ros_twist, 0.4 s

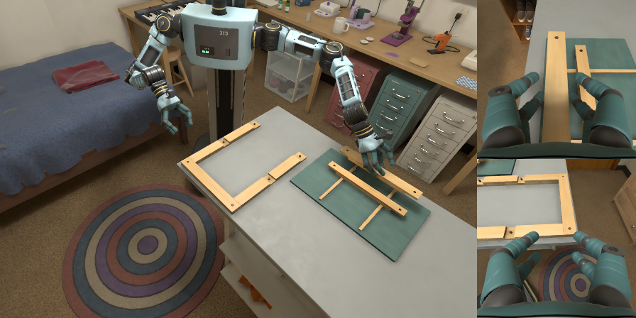R 520 -49 914, 50 59 -64, 77 -64 0, 50, tips 19 -33 131, 19 33 131, -19 33 131, -19 -33 131. L 559 707 890, 46 60 -66, 79 -61 0, 51, tips 19 34 131, 19 -33 131, -19 -26 135, -19 26 135. Base. Camera 1304 294 1625, -68 -10 -73, -17 98 3

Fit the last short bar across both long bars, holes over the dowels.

right_twist: {linear: {x: 0.000, y: 0.000, z: 0.000}, angular: {x: 0.00, y: 0.00, z: 0.00}}
right_gripper: {position: 0.050}
right_thumb: {thumb_x: 0.000, thumb_y: 0.000, thumb_z: 0.000}
right_index: {index_x: 0.000, index_y: 0.000, index_z: 0.000}
right_middle: {middle_x: 0.000, middle_y: 0.000, middle_z: 0.000}
right_ring: {ring_x: 0.000, ring_y: 0.000, ring_z: 0.000}
left_twist: {linear: {x: -0.062, y: -0.154, z: 0.001}, angular: {x: 0.00, y: 0.00, z: 0.00}}
left_gripper: {position: 0.051}
left_thumb: {thumb_x: 0.000, thumb_y: 0.000, thumb_z: 0.000}
left_index: {index_x: 0.000, index_y: 0.000, index_z: 0.000}
left_middle: {middle_x: 0.000, middle_y: 0.000, middle_z: 0.000}
left_ring: {ring_x: 0.000, ring_y: 0.000, ring_z: 0.000}
cmd_vel: {linear: {x: 0.000, y: 0.000}, angular: {z: 0.000}}
